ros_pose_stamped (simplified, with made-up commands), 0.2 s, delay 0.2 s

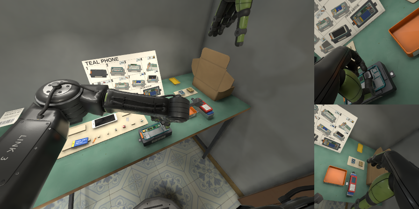R 420 -257 419, 0 0 -100, 100 0 0, 96, tips 15 -12 123, 21 106 124, 4 106 125, -13 107 122, -28 104 102. L 424 -96 64, 1 0 -100, -96 -29 -1, 9, tips 18 -30 107, 18 -62 109, 6 -45 64, -10 -41 57, -22 -42 52. Base. Head -10 42. Camera 104 -17 484, 73 -12 -67, -17 -99 0
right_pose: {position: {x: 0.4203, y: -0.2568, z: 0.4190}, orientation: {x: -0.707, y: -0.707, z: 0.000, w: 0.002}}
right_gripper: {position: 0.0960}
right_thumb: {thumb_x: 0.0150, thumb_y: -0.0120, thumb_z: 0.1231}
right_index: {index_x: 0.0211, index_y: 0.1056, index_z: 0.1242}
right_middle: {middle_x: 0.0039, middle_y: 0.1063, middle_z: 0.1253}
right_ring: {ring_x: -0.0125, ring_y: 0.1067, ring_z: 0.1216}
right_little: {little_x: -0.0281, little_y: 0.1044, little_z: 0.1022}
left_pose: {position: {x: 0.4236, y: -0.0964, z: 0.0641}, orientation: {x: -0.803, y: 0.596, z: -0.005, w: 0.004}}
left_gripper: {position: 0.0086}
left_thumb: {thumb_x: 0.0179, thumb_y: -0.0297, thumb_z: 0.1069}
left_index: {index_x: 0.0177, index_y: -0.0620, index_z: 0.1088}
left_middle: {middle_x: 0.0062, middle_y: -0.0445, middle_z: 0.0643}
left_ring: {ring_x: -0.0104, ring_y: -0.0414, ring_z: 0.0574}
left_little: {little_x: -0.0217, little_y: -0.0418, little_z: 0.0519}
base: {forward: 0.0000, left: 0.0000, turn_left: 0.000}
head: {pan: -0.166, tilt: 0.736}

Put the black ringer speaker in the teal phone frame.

right_pose: {position: {x: 0.4211, y: -0.2560, z: 0.4189}, orientation: {x: -0.707, y: -0.707, z: 0.000, w: 0.001}}
left_pose: {position: {x: 0.4124, y: -0.1048, z: 0.0452}, orientation: {x: -0.803, y: 0.596, z: -0.004, w: 0.002}}
left_gripper: {position: 0.0000}
left_thumb: {thumb_x: 0.0182, thumb_y: -0.0329, thumb_z: 0.1046}
left_index: {index_x: 0.0188, index_y: -0.0558, index_z: 0.1060}
left_middle: {middle_x: 0.0062, middle_y: -0.0446, middle_z: 0.0651}
left_ring: {ring_x: -0.0098, ring_y: -0.0408, ring_z: 0.0578}
left_little: {little_x: -0.0213, little_y: -0.0418, little_z: 0.0518}
base: {forward: 0.0000, left: 0.0001, turn_left: 0.000}
